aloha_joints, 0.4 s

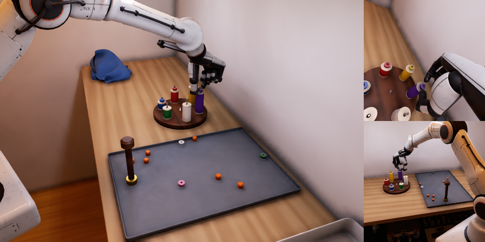R joints 5 43 71 14 36 -44, 852 -1 117, 3 1 -100, 97 24 3, 15, tips 24 40 155, 25 89 156, 9 64 89, -14 61 80, -32 60 72. Torso joints 521. Base. Camera 112 -676 603, 58 62 -53, 73 -68 1
[0.086, 0.745, 1.241, 0.243, 0.626, -0.767, 0.11, 0.024, 0.040, 0.155, 0.025, 0.089, 0.156, 0.009, 0.064, 0.089, -0.014, 0.061, 0.080, -0.032, 0.060, 0.072, 0.521, 0.000, 0.000, 0.000]

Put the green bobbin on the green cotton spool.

[0.125, 0.691, 1.272, 0.117, 0.603, -0.489, 0.09, 0.025, 0.042, 0.155, 0.025, 0.090, 0.157, 0.009, 0.062, 0.102, -0.014, 0.059, 0.086, -0.030, 0.057, 0.082, 0.521, 0.000, 0.000, 0.000]
